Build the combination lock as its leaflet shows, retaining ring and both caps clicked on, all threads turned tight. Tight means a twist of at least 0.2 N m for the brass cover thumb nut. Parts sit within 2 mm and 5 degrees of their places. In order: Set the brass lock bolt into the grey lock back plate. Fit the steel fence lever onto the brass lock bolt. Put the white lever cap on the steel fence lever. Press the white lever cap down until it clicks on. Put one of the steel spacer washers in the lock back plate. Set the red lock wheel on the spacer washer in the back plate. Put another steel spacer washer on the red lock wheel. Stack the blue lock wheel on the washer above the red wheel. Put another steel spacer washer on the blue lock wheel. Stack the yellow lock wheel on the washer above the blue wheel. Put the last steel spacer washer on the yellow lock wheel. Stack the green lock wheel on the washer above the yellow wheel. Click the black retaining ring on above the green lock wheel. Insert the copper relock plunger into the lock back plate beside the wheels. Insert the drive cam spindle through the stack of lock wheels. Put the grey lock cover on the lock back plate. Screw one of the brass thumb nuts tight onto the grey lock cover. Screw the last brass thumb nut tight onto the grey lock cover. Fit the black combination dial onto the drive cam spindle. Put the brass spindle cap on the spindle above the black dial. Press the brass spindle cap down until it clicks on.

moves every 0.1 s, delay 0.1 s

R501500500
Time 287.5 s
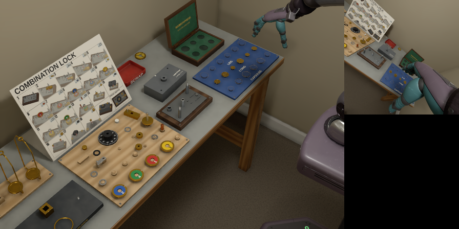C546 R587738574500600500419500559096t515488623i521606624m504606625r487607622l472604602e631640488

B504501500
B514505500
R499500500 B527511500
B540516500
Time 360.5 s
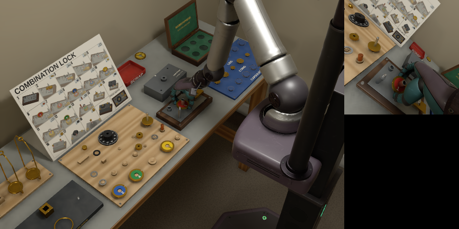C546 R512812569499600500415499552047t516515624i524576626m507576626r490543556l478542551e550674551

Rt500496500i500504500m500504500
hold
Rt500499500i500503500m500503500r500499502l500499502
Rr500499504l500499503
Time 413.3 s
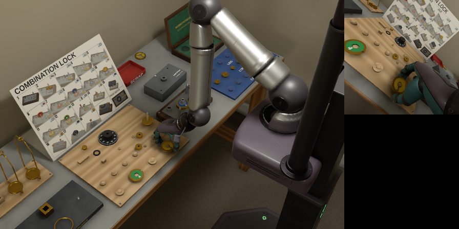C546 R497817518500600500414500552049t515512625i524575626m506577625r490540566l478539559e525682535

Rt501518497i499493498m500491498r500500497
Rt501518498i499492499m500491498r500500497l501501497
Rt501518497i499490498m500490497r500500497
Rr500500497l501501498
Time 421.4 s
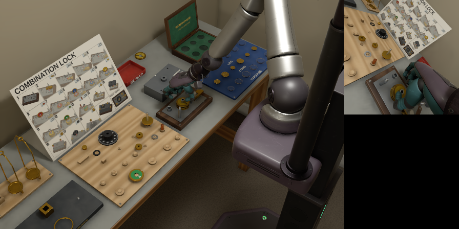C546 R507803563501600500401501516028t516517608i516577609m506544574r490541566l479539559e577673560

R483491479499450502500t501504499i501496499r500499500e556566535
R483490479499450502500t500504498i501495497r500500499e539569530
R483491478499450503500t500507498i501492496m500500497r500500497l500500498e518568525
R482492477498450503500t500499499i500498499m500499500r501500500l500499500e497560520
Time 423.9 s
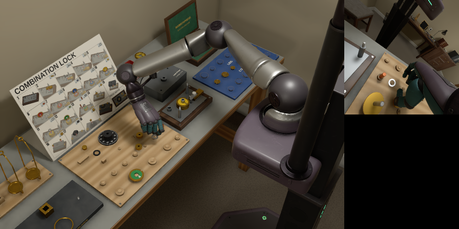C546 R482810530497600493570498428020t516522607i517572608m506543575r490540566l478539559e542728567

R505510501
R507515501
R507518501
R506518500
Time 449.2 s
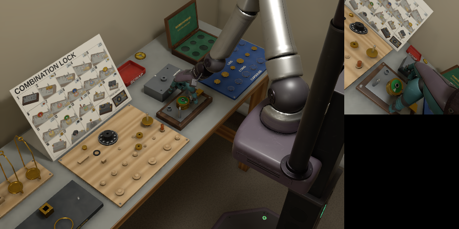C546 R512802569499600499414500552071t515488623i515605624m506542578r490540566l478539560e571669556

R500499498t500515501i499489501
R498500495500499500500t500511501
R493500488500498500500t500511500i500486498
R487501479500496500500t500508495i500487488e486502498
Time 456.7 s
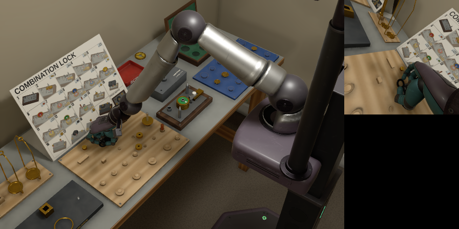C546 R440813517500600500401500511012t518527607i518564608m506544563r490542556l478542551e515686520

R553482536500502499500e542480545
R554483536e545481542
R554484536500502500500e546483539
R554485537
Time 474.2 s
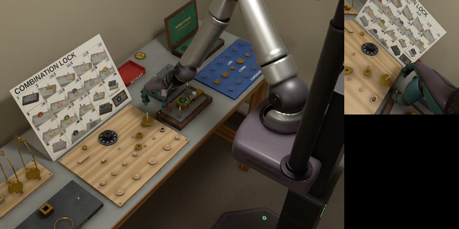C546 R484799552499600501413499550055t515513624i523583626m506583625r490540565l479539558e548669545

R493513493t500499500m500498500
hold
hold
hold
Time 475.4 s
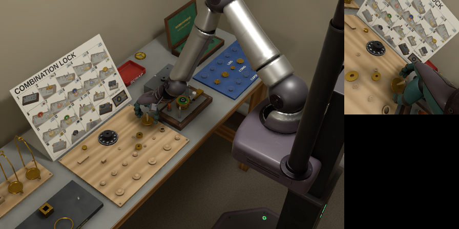C546 R478811548500600500414500551055t515512624i523582626m506582625r490540566l479539560e538680547

Re498505502
hold
hold
Rt500505500i500495500m500495500
hold
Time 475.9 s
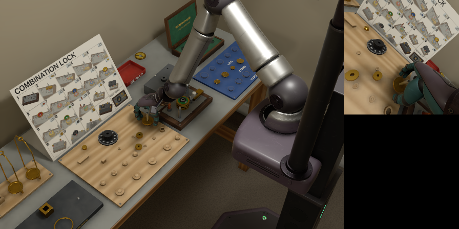C546 R478814548500600500414500551055t515512624i523582626m506582625r490540566l479539560e537682548

Ri500495500m500495500
Rt500504500i500495500m500495500
Rt500504500i500495500m500495500
Rt500504500i500495500m500495500
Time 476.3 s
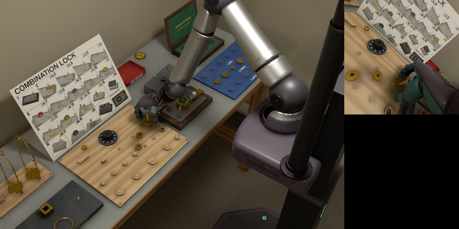C546 R478814548500600500414500551043t515517624i523576626m506575625r490540566l479539560e537682548

Rt500499500i500497500m500499500
Rt500506499i500497499m500497499r500500499l500500499
Rt501514498i500495499m500495498r500500497l501500497
Rt501519496i499492498m500492497
Rt501517496r500500497l501501497
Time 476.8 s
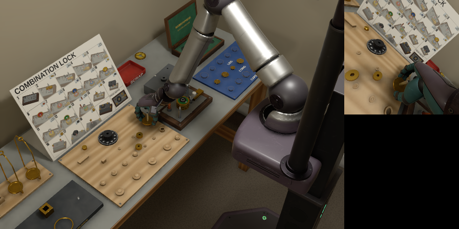C546 R478814548500600500414500551038t515520624i524572625m506572625r490540564l479539558e537682548

Rt501518496i499490498m500491497r500500497
Rr500500497l500500498
Rm500491498r500500497l500500498
hold
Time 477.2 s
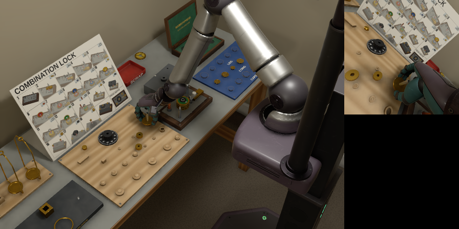C546 R478814548500600500414500551037t516520624i524572625m506572625r490540561l479540555e537682548

Rr500501497l500501498
hold
hold
Rr500501499l500501498
R501499501
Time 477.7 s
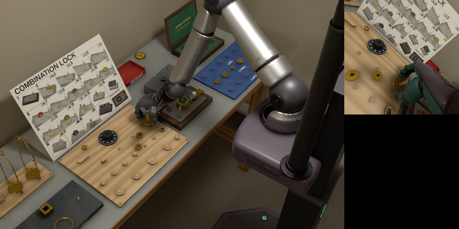C546 R478814548500600500414500551037t516520624i524572625m506572625r490541557l478541552e537682548

hold
Rr500501499
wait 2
R501496500
R501492500
R502485500
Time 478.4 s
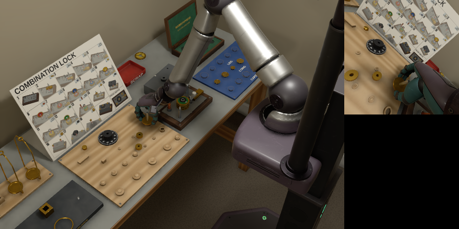C546 R478813548500600500414500551037t516520624i524572625m506572625r490542556l478541551e538682548

R504479501
R509474504
R517471509
R530474517
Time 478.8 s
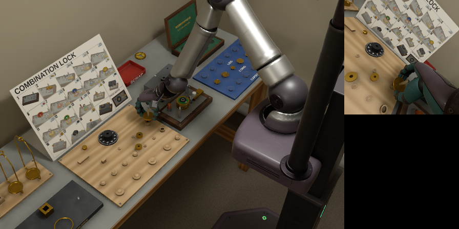C546 R479806549500600500414500551037t516520624i524572625m506572625r490542556l478541551e540676546

R541477524
R550482529
R555485532500500500500
R556489532
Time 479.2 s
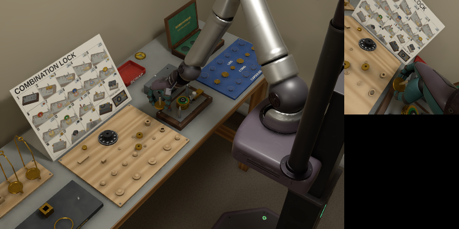C546 R492799557500600500414500551037t516520624i524572625m506572625r490542556l478541551e553668547

R553492529501500500500
R543496524
R532500517
R520503510
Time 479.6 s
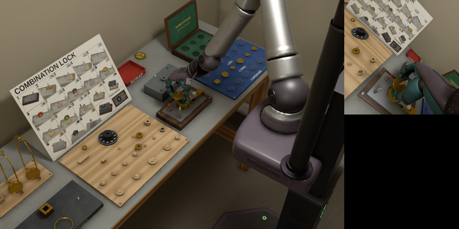C546 R508797567500600502414499551037t516520624i524572625m506572625r490542556l478541551e570666553

R510505505
hold
hold
hold
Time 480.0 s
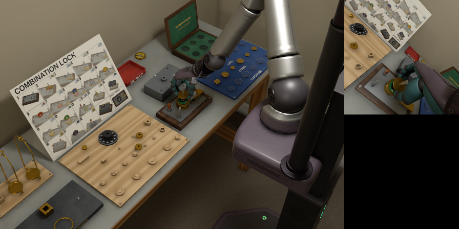C546 R512798569500600501414499551037t516520624i524572625m506572625r490542556l478541551e575667555

hold
R501500499500500499500
R501502499
R501504499e498505504
R501507499e499508507
R501510500e499511509
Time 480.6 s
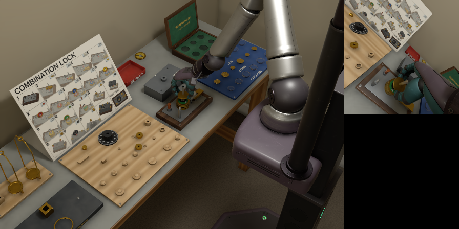C546 R512799569501600501414500551037t516520624i524572625m506572625r490542556l478541551e574668555

R500512500e497513510
R501511499e497511508
R501507500e498508506
R501503500e499504503
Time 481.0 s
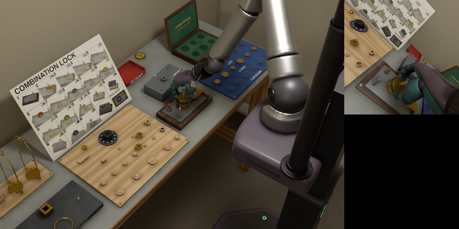C546 R512803569501600501414500551037t516520624i524572625m506572625r490542556l478541551e574671559

R501501500e499502501
Re500501500
hold
hold
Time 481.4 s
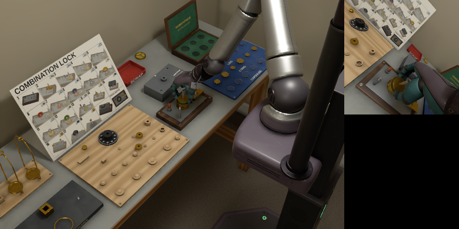C546 R512804569501600501414500551037t516520624i524572625m506572625r490542556l478541551e574672559

hold
Rt501509499i499495500m500495499
Rt499500500i500499500m500499500
Rt500498500i500502500m500502500
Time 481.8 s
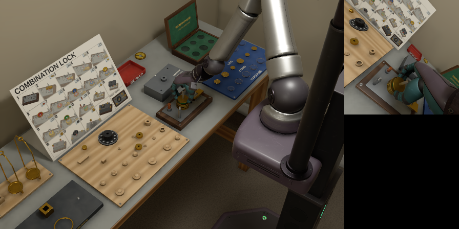C546 R512804569501600501414500551037t516520624i524572626m506572626r490542556l478541551e574672559

Rt500497500i500504500m500504500
Ri500503500
Rt500498500
Rt499500500i500501500m500501500r500498503l500499501
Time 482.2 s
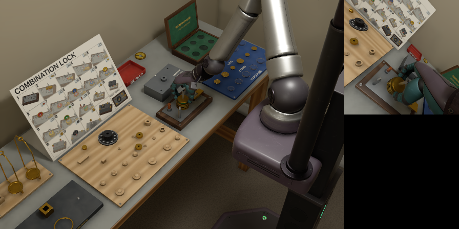C546 R512804569501600501414500552044t516517625i524576626m506576626r490542556l478541551e574672559

Rr500498506l501498505
R500497499r500500505l500499504
R500493499r500500503l500499503
R501488499r500500502l500500502
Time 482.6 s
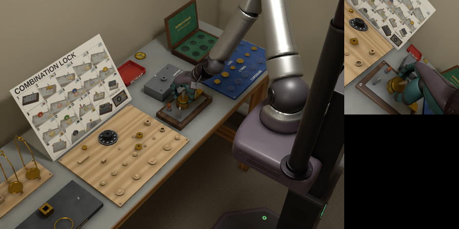C546 R512804569501600501414500552045t515517625i524576626m506577626r490541562l478540555e574672559

R501486499r500500502
R501487499r500500502l501500502
Rr500500502
Rr500500502l500500502
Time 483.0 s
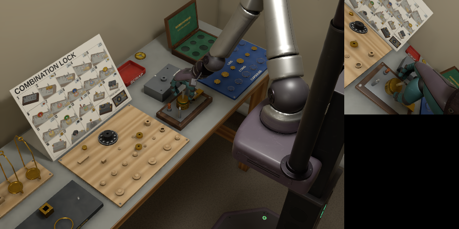C546 R512800569501600502414500551045t515517625i524576626m506577626r490540564l479539557e575669556

Rl500500502
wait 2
Rt500499500i499502500
Rt500493501i499509501m500505500r499500503l500499501
Rt500483501i498515501m499515501r499501525l502497513
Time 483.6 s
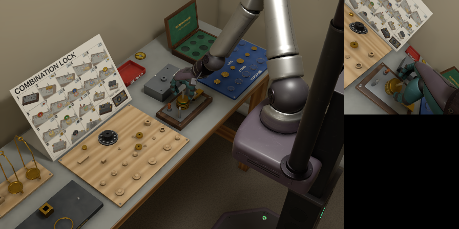C546 R512799569501600501414500551046t515516625i524578626m506577626r490541566l479539559e575668556

Rt500476499i498523499m498522500r496527551l499509538
Rt500479497i498520497m498523499r496552550l493542546
Rr498562525l491562527
Rl492550503
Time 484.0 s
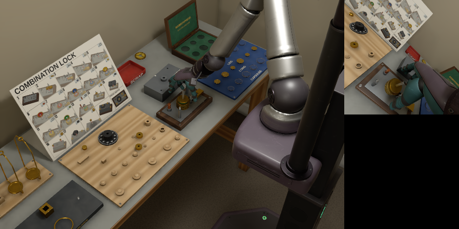C546 R512799569501600501414500551096t515491624i521604625m504603626r486578623l475564608e575668556

Ri500501500r501518498l499525493
Rl501510495
hold
R500499501t500511502i500488502m500491500r500490500l501495503
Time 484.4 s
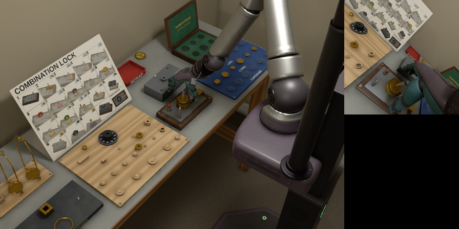C546 R512799569501600501414500551096t515488623i521606624m504606625r487607622l471603603e575668556

R498499504i500488501m500488500r500488500l501492504
R495499510499501499500t500509501i500488500m500488500r500489499
R490499519498502498500t500505500i500497499m500495500r500496500l500494503
R484499530497502496500t500504500i500498500m500496500r500496500l500496502
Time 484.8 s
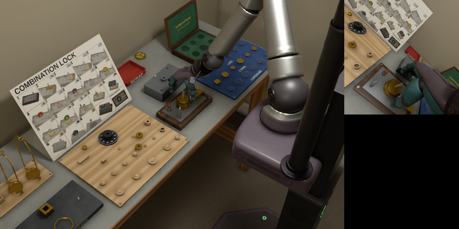C546 R511799571502600501415501552078t515499625i521591625m504593625r487594621l472596606e574668556

R478499541496502495500i500498500m500499500
R473499549496503495500t500508501i500495501m500497500
R471498553496503494500t500502500i500499500m500499500
R470498554496503494500i500501500
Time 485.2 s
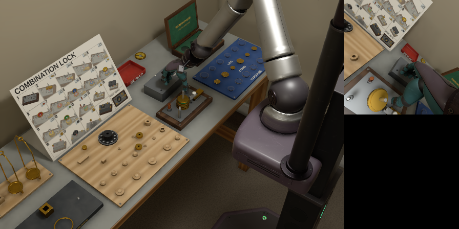C546 R503799584507600496416508554069t515505625i521588626m504590625r487591622l472593608e565669554

R471499553495503494500
R473500548496503495500
R478502540497503495500t500499500
R484503530498502496500
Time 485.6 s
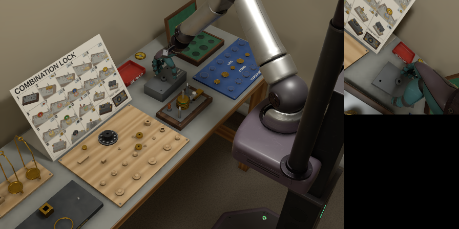C546 R494800601514598490419517556071t515504625i521590626m504590625r487591622l472593608e551675552

R490504518
R495503510
hold
hold
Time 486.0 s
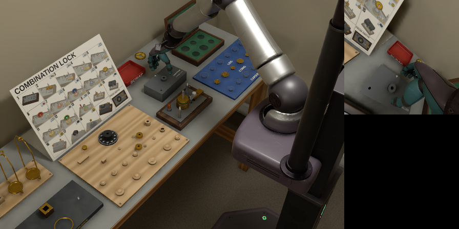C546 R490801608517598488420521557072t515503625i521590626m504590625r487591622l472593608e544681553

hold
hold
R500503498
R499506497
R498512496
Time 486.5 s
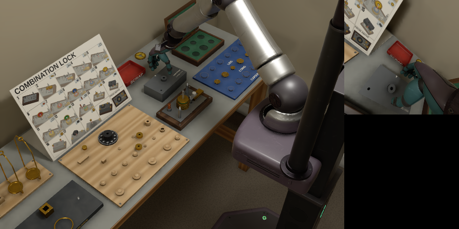C546 R490801608517598488420520557072t515503625i521590626m504590625r487591622l472593608e544681553

R498516495
R498517495
R499516496
R500511498
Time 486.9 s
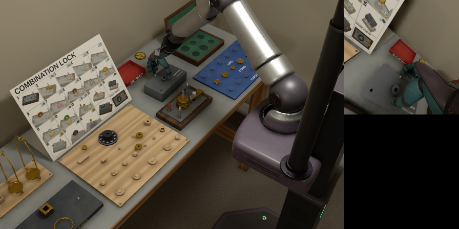C546 R489807606517598488421520557072t515503625i521590626m504590625r487591622l472593608e543684554

R500508499
R501504500
hold
hold
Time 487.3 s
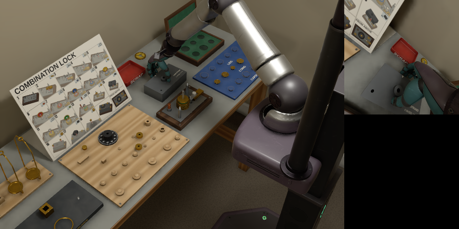C546 R489810606517598488420520557072t515503625i521590626m504590625r487591622l472593608e542686555

hold
Rt500504500i500496500m500495500r500495500l500495501
hold
Rt500504500i500496500m500495500r500495500l500494501
Rt500504500i500496500m500495500r500495500l500495500
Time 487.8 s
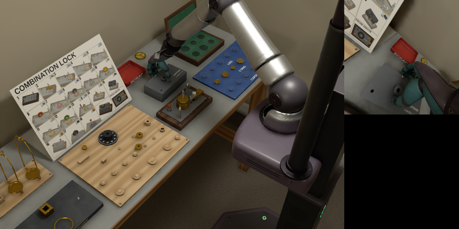C546 R489810606517598488420520557065t515507625i521586626m504586625r487587622l472587609e542687555

Rt500504500i500496500m500495500r500495500l500495500
Rt500504500i500495500m499500500r500495500l500496500
Rt500506500i500497500m500498500
Rt501521498i500491499m500495499
Rt502534494i500484498m501490498r501496499
Rt503536493i499482498m500490498r501495499
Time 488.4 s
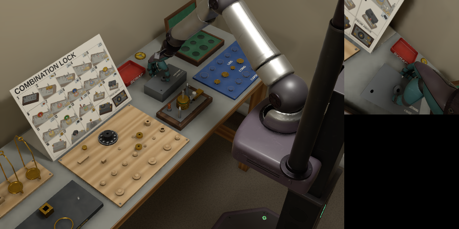C546 R489810606517598488420520557058t515510625i521583625m504583625r487582622l472581609e542687555

Rt503537491i499480497m500487498l500498500
Ri499479497
Rr500495500l500498500
hold
